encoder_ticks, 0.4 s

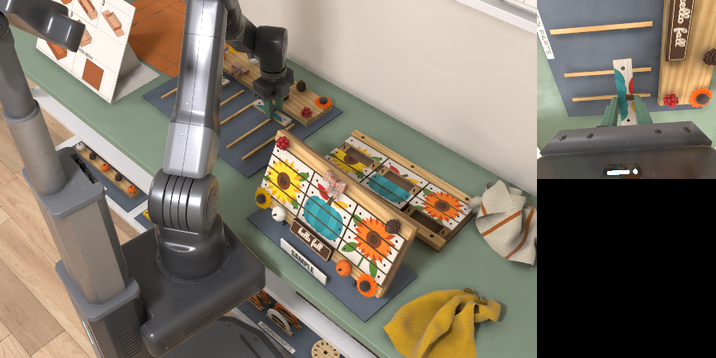R joints -39 49 85 0 46 122, 502 276 86, 0 0 -100, 99 12 0, 27. Torso joints 494. Base. Camera -300 -776 1229, 40 55 -73, 79 -61 -2
1602,2603,3017,2044,2572,3441,27,494,0,0,2048

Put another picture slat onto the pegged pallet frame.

1724,2590,3046,2040,2556,3321,0,494,0,0,2048
